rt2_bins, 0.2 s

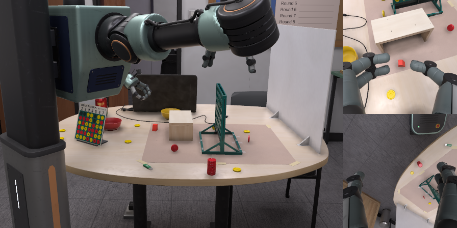R 304 -364 432, 0 0 -100, 0 100 0, 126, tips 0 -75 146, 12 74 147, -12 74 147. L 622 325 166, 35 -65 -67, -91 -41 -7, 32, tips 0 26 130, 12 -24 131, -12 -24 130. Base. Camera -506 -921 570, 69 66 -28, 69 -72 0

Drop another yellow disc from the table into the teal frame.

0 128 130 129 128 128 128 0 128 128 128 128 128 128 128 128 128 128 129 128 128 128 128 190 128 128 128 128 128 128 128 128 128 118 165 128
